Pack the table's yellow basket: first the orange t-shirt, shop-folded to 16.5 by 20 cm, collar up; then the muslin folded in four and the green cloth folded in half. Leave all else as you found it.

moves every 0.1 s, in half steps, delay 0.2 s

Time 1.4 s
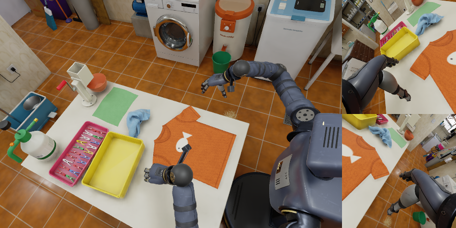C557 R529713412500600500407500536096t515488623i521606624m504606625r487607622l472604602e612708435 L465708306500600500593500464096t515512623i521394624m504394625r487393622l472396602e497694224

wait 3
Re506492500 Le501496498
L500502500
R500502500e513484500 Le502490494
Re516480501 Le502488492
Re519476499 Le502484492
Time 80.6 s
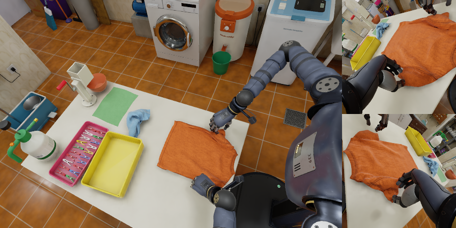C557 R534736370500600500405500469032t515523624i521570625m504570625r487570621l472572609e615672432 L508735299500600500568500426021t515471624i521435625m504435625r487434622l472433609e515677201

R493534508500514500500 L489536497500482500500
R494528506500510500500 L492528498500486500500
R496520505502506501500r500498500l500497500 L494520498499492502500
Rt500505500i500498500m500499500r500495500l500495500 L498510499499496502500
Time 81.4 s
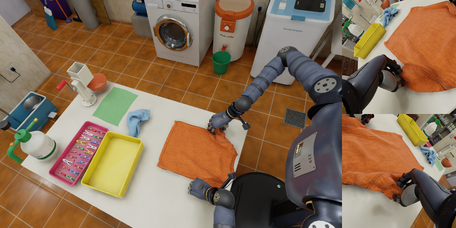C557 R533744372500600500402500481022t516531623i521567624m504568624r487566621l472568609e614677431 L504744298500600500579500438021t515471624i521435625m504435625r487434622l472433609e517683203

Rt499497501m500500501
R501502502t500497501r500499500l500499500 Lt500505501i500495500m500495500r500496500l500495500
R502502507498502499500t500494501i500504500m500504501r500504501l500503501 L497502497501502498500t500516501i500484500m500485500r500487500l500487500
R503504511t500488501i500510500m500510501r500512501l500512501 L494504494501506498500t500521500i499479499m500483500r500486500l500485500
R502504515t500484501i500514501m500513501r500517500l500513500 L492502493500506500500t501520499i499481499m500486500r500489500
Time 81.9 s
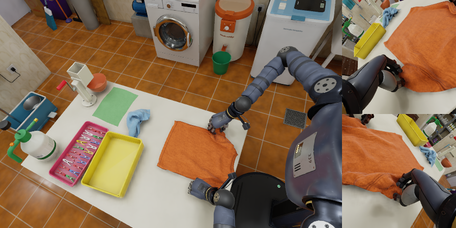C557 R533744373499600500402499481024t515529624i521567625m504568625r487565621l472567609e615677431 L504744298500600500578500438030t515475625i521430625m504430625r487430622l472427610e517683202

R501504517t499485500i500513500m500513500r500514499l500514499 L492502493500506500500t501515498m500491500
R501504517t499487500i500510500m500510500 L492502493500506500500i500501500m500498500
R502504515i500507499m499508500 L491502495500506500500t500504499i501506501m500502500
R502502515501502498500t500499500 L494502494500506500500t499500500
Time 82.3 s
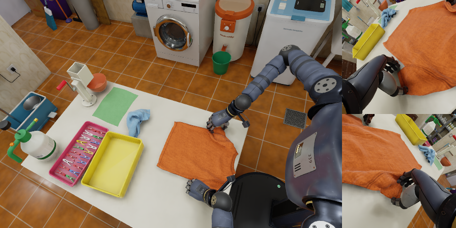C557 R533744376499600499402499482054t515512624i521582625m504581625r487582621l472583609e616675431 L503744297501600500575500434066t516495623i520413625m504416625r487419622l472417609e517681200

R501502517 L494502494500506500500t499497501
R501504517t500503500i501500500m500501501 L492502493500504500500t499496501i500502500m500502500
R502504515m500500501 L492504493500504500500t499495501m500501500
R502502515i500498501m500499501 L492504493500506500500t499494500
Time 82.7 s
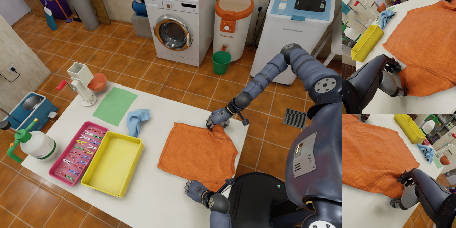C557 R533744379500600500402499482060t515511624i521586625m504586625r487583621l472584609e618674432 L501744295501600500573500431061t516494624i521418625m504419625r487419622l472417609e518679199

R502504515i500498501m500498501 L492504493500506500500t498494500
R504504516i500497500 L492504491500506500500t498494500
R506504516m499498501 L494504492500506500500t498495500
R506504516i499498500m499497501 L494504492499506502500t498496500
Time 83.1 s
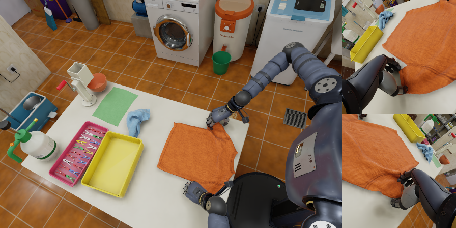C557 R534744381499600500402499482057t515512624i521584626m504584625r487583621l472584609e619672432 L500744294501600500570499428055t516489624i521419625m504419625r487419622l472417609e518678197

R506504514i499499500 L496502493499506502500
R506504514501502498500 L494502492500506500500
R506504514m500498500 L494504492500506500500t498499501
R506504514 L497502491t498500501
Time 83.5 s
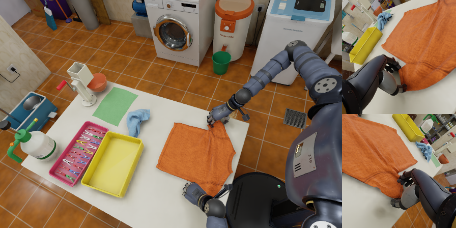C557 R535744384499600500402499483055t515512624i521582625m504582626r487583621l472584609e622671433 L499744292501600500566499425051t515485624i521419625m504419625r487419622l472417609e519676196

R504504514 L497502491500504500500
R503504509i501500500 L497504495502504501500t498502500
Lt498504500
hold
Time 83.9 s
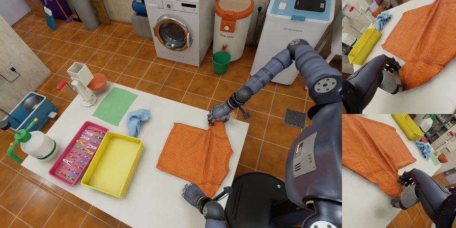C557 R535744386499600500402499483055t515512624i521582625m504581626r487583621l472584609e623669433 L499744291501600500564499423049t515484625i521419625m504419625r487419622l472417609e519675194

Rm499500500 Lt498505500
hold
Lt498505500
Ri499500500 Lt498505500
R501502502t500504500i499496500m500496500r500496500l501495500 L499502498t499498500i500504500m500504500r500505500l500504500
R501494502t500512500i500488500m500488500r500488500l501488500 L499496498t500491500i500511500m500511500r500511500l500511500
R499482502t500512500i500488500 L498484499499500502500t500493499i500504500m500501500r500505500l500505500
R496468501501502498500t501508499i500496500m500498500r500495500l500496500 L497470503t501479495i500510498m500504499r500504500l500505500
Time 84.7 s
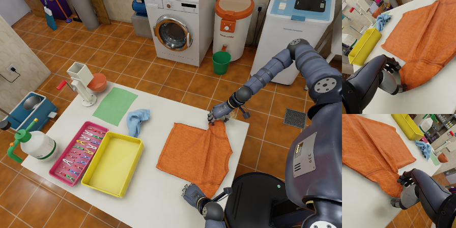C557 R536744387500600500401500483047t515516624i521578625m504577625r487578621l473579609e623669433 L499744291501600500564499423044t515483625i521424625m504424625r487424622l472421609e519674194

R490462499501506498500t502521495i500490498m500496499r500495500l500496500 L493460508499496502500t503467489i499516496m500508498r500504500l500504500
R470464497501512498500t503532489i499484495m501492497r500495500l500495500 L478464518500490500500t503469489i499517496m500511498
R451472496500516500500t502526491i499485496 L464472531500486500500t502481493i500512497m500509498r500505500l500505500
R451484498500516500500t499485504i500506502m500501501r500501500l500501500 L464484531500488500500t498524508i501491503m500498502r500500499l500501500
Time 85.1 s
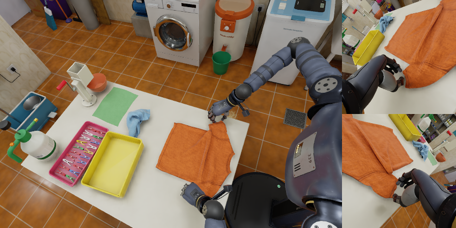C557 R533736386501600500401501488012t516539620i521563623m504569624r487569621l473571609e621668433 L497737293500600500567500425001t517452616i520440622m504432624r487430622l472428609e518673195

R473494500t498476508 L480494517500494500500l500499500
Li500491503
Lt499509502
Li500499500
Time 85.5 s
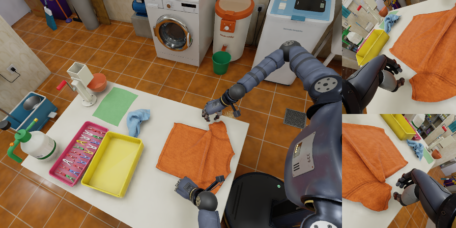C557 R526734386501600500400501495027t515527624i521569625m504569625r487570621l473572609e616671433 L491735297500600499571500429027t515473624i521432625m504431625r487430621l472428609e515674199

hold
R498502499
R496500501 L498500501
R490496499500502500500 L494496506500498500500
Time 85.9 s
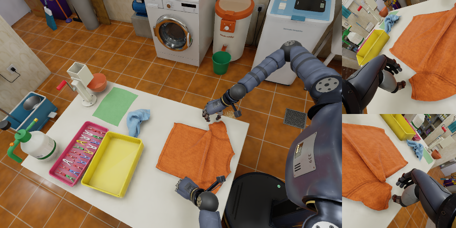C557 R526734386501600500400501495030t515524625i521569625m504569625r487570621l473572609e616671433 L492735297500600500571500429030t515476624i521431625m504431625r487430621l472428609e515674199

R482494499500506500500 L485494514500494500500
R467496498500510500500 L475494522500490500500
R454496499500512500500 L466494529500488500500
R447494496499514502500 L460494536500488500500
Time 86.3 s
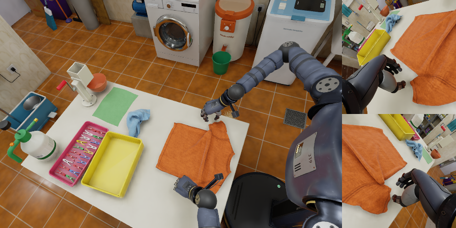C557 R522733386501600500400501499030t515524625i521569625m504569625r487570621l473572609e612673432 L489734299500600500574500432030t515476624i521431625m504431625r487430621l472428609e513675203

R442496497499516502500 L457494537500486500500
R440498497500516500500 L457496537500484500500
R440498498500516500500 L455498537500484500500
R440498498502514501500 L455500537502486501500
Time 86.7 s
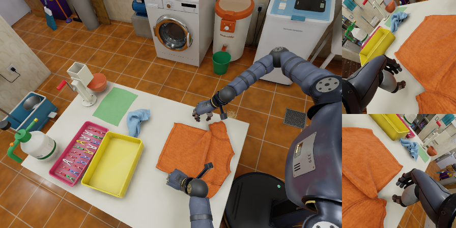C557 R510733385501600500400501510030t515524625i521569625m504569625r487570621l473572609e601677429 L480733307500600500580499440030t515476624i521431625m504431625r487430621l472428609e508678212

R440500498502514501500 L455500537502486501500e480502546
R440502498499514502500e448508478 L455502537499486502500
R441504501499514502500 L456504535499488502500
R441508501500512500500 L456508535500488500500
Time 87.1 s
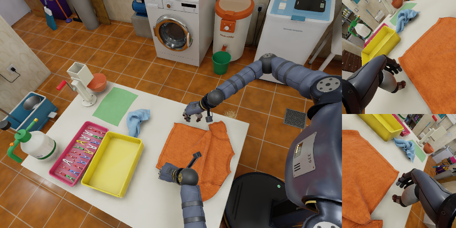C557 R497733385500600500402500521030t515524625i521569625m504569625r487570621l473572609e589680424 L470733315500600500586500449030t515476624i521431625m504431625r487430621l472428609e504679223

R444512500500512500500 L457510533500488500500
R446518500502512501500 L460518530500488500500
R454526501502510501500 L466526523501490502500
R471536500500506500500 L476536516501492502500
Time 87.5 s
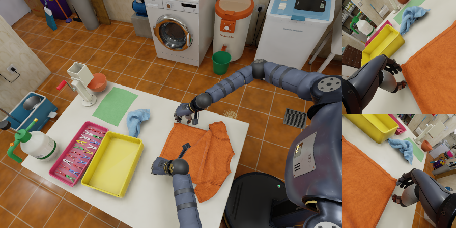C557 R485735386501600500404501530030t515524625i521569625m504569625r487570621l473572609e579683418 L461735323501600500590499457030t515476624i521431625m504431625r487430621l472428609e502681233

R485538500499504502500 L488538507
R496532501 L498532501
R499522498 L499520502
R500510500 L500510500
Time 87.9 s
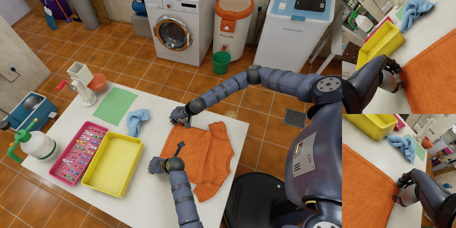C557 R480743386500600500406500533030t515524625i521569625m504569625r487570621l473572609e576686414 L457743325500600500592500460030t515476624i521431625m504431625r487430621l472428609e503684237

hold
hold
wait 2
L498502499
R499504502 L496504499
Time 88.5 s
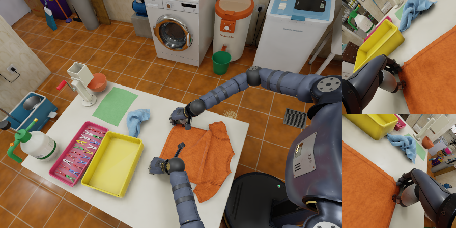C557 R480744386500600500406500533030t515524625i521569625m504569625r487570621l473572609e576687414 L457744325500600500592500460030t515476624i521431625m504431625r487430621l472428609e503685237

R497504503i501501500 L496504501
R492504506 L491504502
R488504507 L489504503i499499501
R487506509t500500499 L484504504
R485504508 L484504504
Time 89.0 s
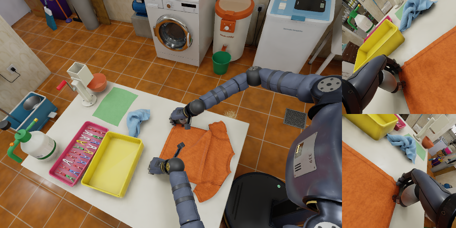C557 R479744386500600500406500533030t515524625i522569625m504569625r487570621l473572609e575687413 L456744325500600500592500460030t515476624i521431625m504431625r487430621l472428609e503685238

R484504510 L484506504i500498500
R484504510t500501500i499501501 L484506504
R484504510 L484506504
R484504510 L484506504498498499500i501497501
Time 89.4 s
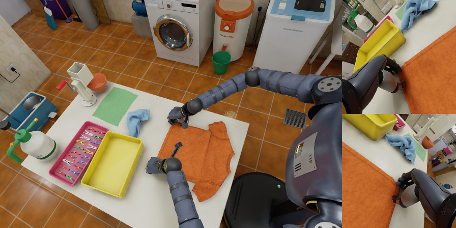C557 R476744388500600500406500533030t515524624i522569625m504569625r487570621l473572609e573686412 L453744326500600500592500460030t515476624i520432625m504431625r487430621l472428609e502685240

R484504510501500498500i500502500 L482506503
R484504510i500503500 L482504503
R487504509 L485506502i500497500
R489504507t499501501 L487506502
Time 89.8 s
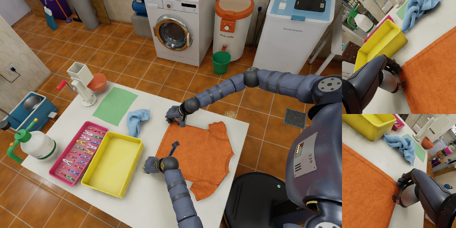C557 R473744390500600500405500533029t515524624i521568625m504569625r487570621l473572609e571686411 L450744326500600500592500461030t515476624i521432626m504431625r487430621l472428609e502684242

R492504506i500503501
R493504504 L494506500
hold
Li500497501
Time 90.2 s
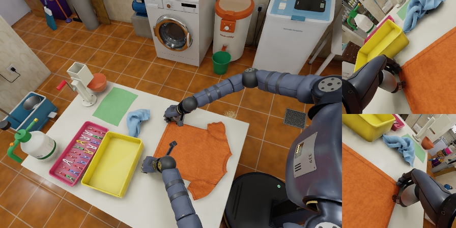C557 R471744391500600500405500533030t515524625i521570626m504569625r487570621l473572609e570686410 L448744327500600500592500461031t515476624i521431625m504431625r487430621l472428609e502684243

R499506504t499501499
Lt499499500
Ri501501500 L498502499
L498492499501502498500
L500478500501506498500i500498500
L506464502500512500500i500500499
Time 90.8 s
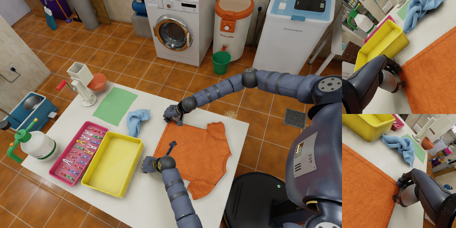C557 R471744391500600500405500533029t515525624i521569625m504569625r487570621l473572609e570686410 L448743326500600500592500461031t515475624i521429626m504431625r487430621l472428609e502684243

L520458504500518500500i500502500
Ri500502500 L542460513500524500500i500502500
Rt500499500 L558468522500528500500
L568478529500528500500t500501500
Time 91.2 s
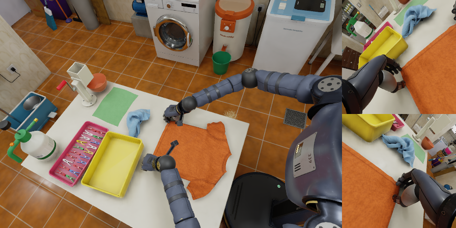C557 R471744391500600500405500533029t515525624i521569625m504569625r487570621l473572609e570686410 L453735327500600500586500449030t515475624i521430626m504431625r487430621l472428609e501681239

L572484530500526500500e497492497
L574488533499524498500
Ri499502501 L572490532499522498500
L571492534500522500500
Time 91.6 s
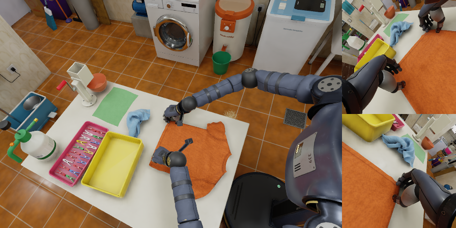C557 R471744391500600500405500533030t515525624i521569625m504569625r487570621l473572609e570686410 L468731334500600500575500433031t514476624i521430626m504431625r487430621l472428609e500679238

L562494531500518500500
L536498519501510498500
L511500505501504498500
Rt500499501
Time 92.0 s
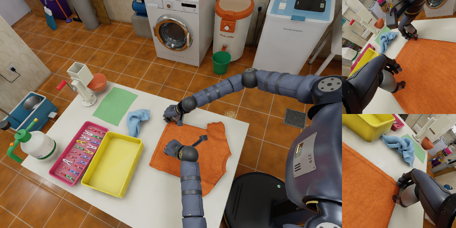C557 R471744391500600500405500533030t515524624i521570626m504569625r487570621l473572609e570686410 L481730339500600500566500425031t514476624i521430626m504431625r487430621l472428609e500680240

hold
Ri501502500
hold
L497502503
Rt500499500
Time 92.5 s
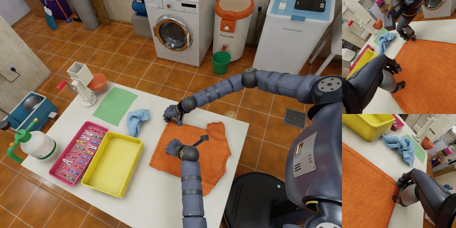C557 R471744391500600500405500533030t515525625i521570625m504569625r487570621l473572609e570686410 L481730339501600500565500424031t514476624i521430626m504431625r487430621l472428609e500680240

hold
hold
Ri500501501 L531496516499508502500t501499500i500502500m500501500r500504500l500504500
L564492532499516502500t501492498i500505499m500502499
L576494540500520500500t500496500i500504500m500504500r500502500
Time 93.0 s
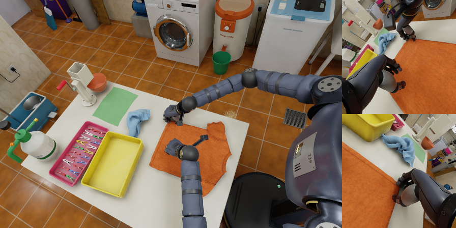C557 R471744391500600500406500533030t515524625i521570625m504569625r487570621l473572609e570686410 L481730340500600500565500424031t514476625i521430626m504431625r487430621l472428609e500681241

Ri500501500 L571498540500520500500t501492498i500505499m500502499r500501500
L566500543500520500500t500501501i500501500m500502500e499502537
L566502545500518500500t500495499i500503499e501502544
L565502547500516500500t500503501i500498500e504506547
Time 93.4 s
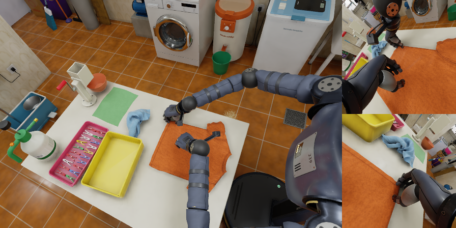C557 R471744391500600500405500533030t515524625i521569626m504569625r487570621l473572609e570686410 L497729348500600500553500415020t515469623i521436625m504434625r487433621l472432609e501682248

L565504549500516500500
Rt500499499 L562504550500514500500i500498501
L562506550501514498500
L562508550501514498500
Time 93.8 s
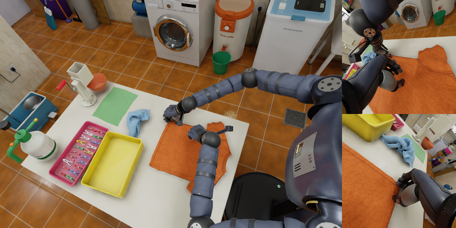C557 R471744391500600500405500533030t515524625i521570626m504569625r487570621l473572609e570686410 L511729358499600500542500409022t515471624i521434625m504434625r487434621l472432609e502684259

L562508550500514500500
L562508552500514500500e517504555
Rt499500501 L560512552500514500500e519502556
L558520549500516500500
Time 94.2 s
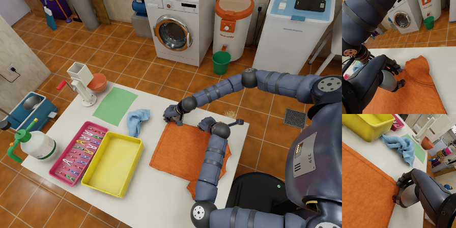C557 R471744391500600500405500533031t515523624i521569625m504569625r487570621l473572609e570686410 L524731369500600500533500405023t515472624i521434626m504434625r487434621l472432609e506686271

L553528545500516500500
L537540530502512501500
L520550517502508501500
Rt499500500 L508546507
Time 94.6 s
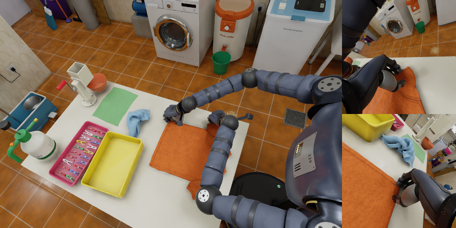C557 R471744391500600500405500533030t515524624i521570625m504569625r487570621l473572609e570686410 L536735379499600499522500402023t515472624i521434626m504434625r487434621l472432609e511688281

L503532503501502498500
L501516502
hold
L500502500
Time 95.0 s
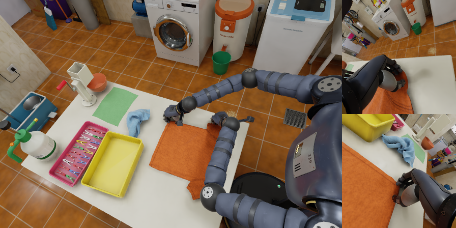C557 R471744391500600500405500533030t515524624i521570625m504569625r487570621l473572609e570686410 L538744380500600500519500402022t515472624i521434626m504434625r487434621l472432609e514692281

Rt500501500i499500500 Lm500499501
Rt500505500i500496500m500496500r500496500l500496500 Lt500496500i500505500m500503501r500503500l500505500
R504506499i500495500m500495500l500495500 L501504498t500495500m500504500r500504500l500506500
Rt500505500i500495500m500495500r500495500l500495500 L499508496i500506500m500505500l500506500
R506506500t500505500i500494500m500495500r500495500l500495500 L499508496t500496500i500506500m500505500r500504500l500506500
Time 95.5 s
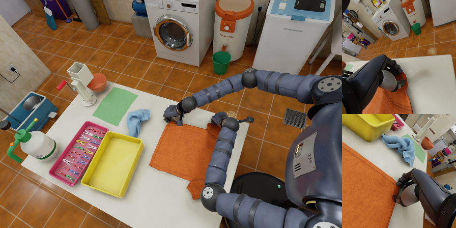C557 R471744391500600500405500533025t515527625i521567626m504566625r487567621l473569609e570686410 L539744380500600500519500402017t515469624i521438626m504437625r487436621l472436610e514692281

R506506500t500505500i500494500m500495500r500495500l500495500 L500506494t500496500i500506500m500505500r500504500l500506500
R506506500t500505500i500494500m500495500r500495500l500495500 L500506494t500496500i500506500m500505500r500504500l500506500
R507506498t500506500i500494500m500495500r500495500l500495500 L499508496t500496500i500507499m500505500r500504500l501506500
R509506498t500506500i500494500m500495500r500495500l500495500 L499508496t500496500i500507499m500505500r500504500l501506500
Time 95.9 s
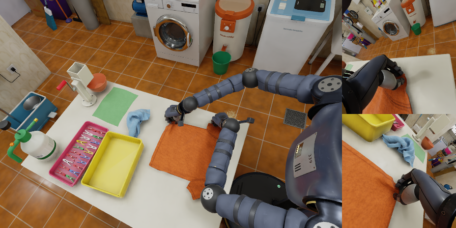C557 R472744390500600500406500533014t515531625i521561626m504560625r487561621l472563609e571686411 L539744379500600500519501402006t515465624i521445626m504443625r487441621l472443610e514692280

R508506500t500506500i500494500m500495500r500495500l500495500 L500506494t500495500i500506499m500505500r500504500l500506500
R506506500t500506500i500493500m500495500r500495500l500495500 L500508494t500495500i500506499m500505500r500504500
R506506500t500507499i500493499m500494500r500495500l500495500 L500508494t500494500m500505500r500504500
Rt500508499i500491498m500494499r501495500l500495500 Lt500498499i500503499m500506500r500505500
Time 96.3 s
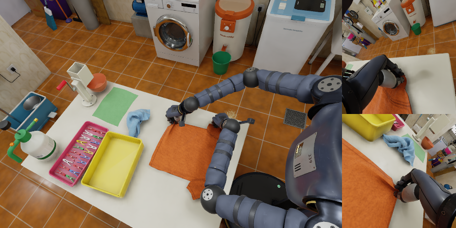C557 R473744390500600500406500533003t515537625i521555627m504555626r487555621l472557609e572686411 L539744379500600501519501402000t515463625i521448626m504448626r487445621l472450610e513692279

Rt500508499m500493499r501495500l500495500 L497508495t501484495i498510497m500504498r500507500
R502508501t501510497i499492498m500496498r500495500l500495500 Lt503471487i497517492m501507495
Rt502524490i498485494m501492495 Lt505460480i497523489m501509494
Rt504536482i497478490m501488493
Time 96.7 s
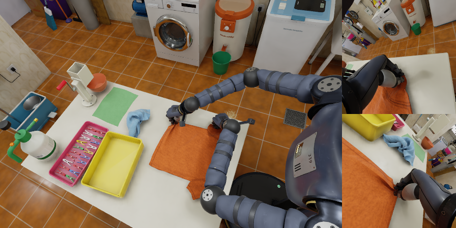C557 R474743390500600500405500533000t515538626i522553626m503553627r488549622l472550609e572686411 L539744378500600501519501402000t515463625i522449626m504450626r487452622l472451610e513692279

Rt505540479i497476489m501487493 Li494520490
L498506499i496522489m501509495
Rm503492496 L498506499
Ri496477489
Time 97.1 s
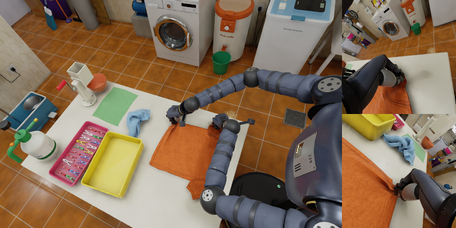C557 R474744390500600500405500533000t515539625i522551626m502548624r487547622l472549609e572686411 L539744378500600500519500402000t515461625i522448626m504450625r487453621l472451610e513692279

Rm502492496
hold
Rt505538480
hold
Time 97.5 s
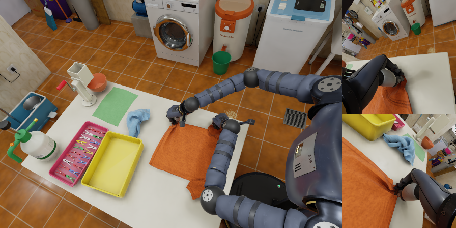C557 R474744390500600500405500533000t514540625i522552626m503548624r487547622l472549609e572686411 L539744378500600500519500402000t515461625i522448626m505450625r487453622l472451610e513692279

hold
R500502500502500499500 L499500498502500501500
R500498500505502497500 L497494495502502499500
R499492498507502498500 L498484493506504495500
R497486495509500497500 L497474489509504497500
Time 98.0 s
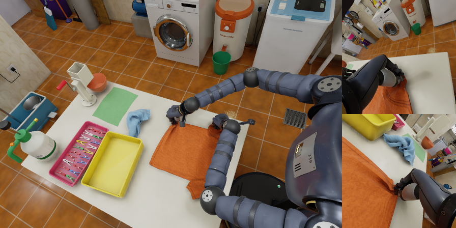C557 R474744390501600502406500533000t514540625i522552626m502547624r487547622l472549609e571686411 L539744378500600501518501402000t515461625i522448626m505450625r487453621l472451610e513692278

R494480492512498495500 L496468484514504496500
R495478490514500494500 L496466480514506496500
R495480488516500494500 L494468477514506496500
R494482486516500494500 L490468476514506496500
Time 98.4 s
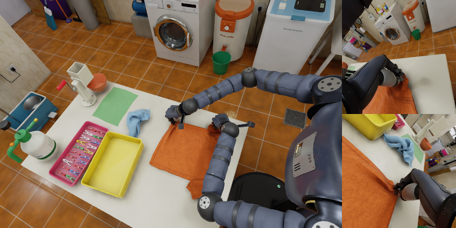C557 R473740389504599510406501533000t514540625i522552626m502547624r487547622l472549609e568684409 L538737375503599510515509401000t515461625i522448626m505450625r487453621l472451610e510692271

R494484486514500494500 L491470474512506495500
R493486483514500494500 L490472472514506496500
R493486483516500494500 L488476469514506496500
R493488481516500494500 L487482467514506494500
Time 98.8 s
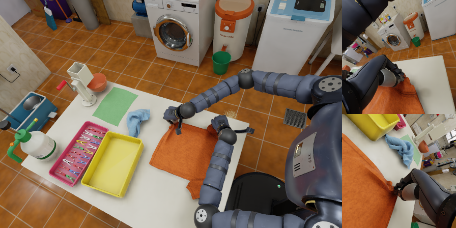C557 R472736386509597521406501533000t514540625i522552626m502547624r487547622l472548609e563682406 L536730370507598520511519402000t515461625i522448626m505450625r487453621l472451610e507691261

R492492479514500494500 L488484465514506496500
R491494481514500494500 L488486465514504496500e492492443
R493496481514500496500 L488488465514504496500
R493496481514500496500 L486490462512504495500
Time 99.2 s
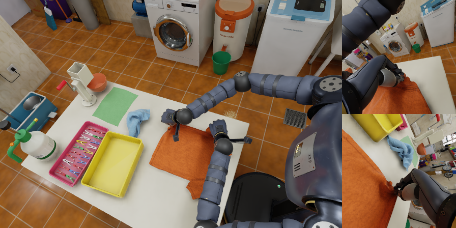C557 R470734383513594532406502534000t514540625i522552626m502547624r487547622l472548609e557681400 L534727363511595529508529405000t515461625i522448626m505450625r487453621l472451610e505690249

R491496481514500496500 L486492462511504497500
R492496479514500494500 L484496462513504498500
R492500479514500494500 L485500460516506496500
R492502479516500494500 L487504460516506494500
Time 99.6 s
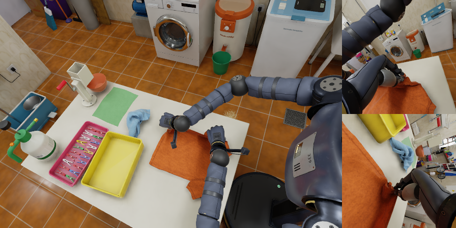C557 R469733379516590541406501534000t514540625i522552626m502547624r487547622l472548609e552680394 L531725355514591538505538407000t515461625i522448626m505450625r487453621l472451610e505688237

R492506479516500494500 L486510464516504496500
R493506481516500494500 L487516467516504496500
R495508482514498494500 L488518469516504496500
R496506486512498495500 L489516474513504498500
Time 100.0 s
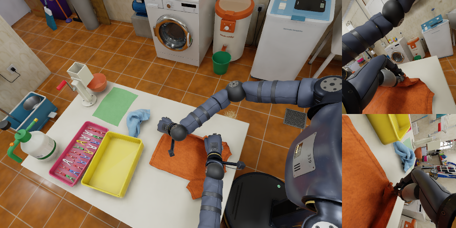C557 R467734375520583552406502534000t514541625i522552626m502547624r487547622l472548609e547680385 L528726347518586548503548413000t515460625i522447626m505450625r487453621l472451610e506685226

R497506491509500497500 L493514481509502497500
R498504493 L495510488507502498500
R499502496e494494492 L498506493
R500502500500500500500
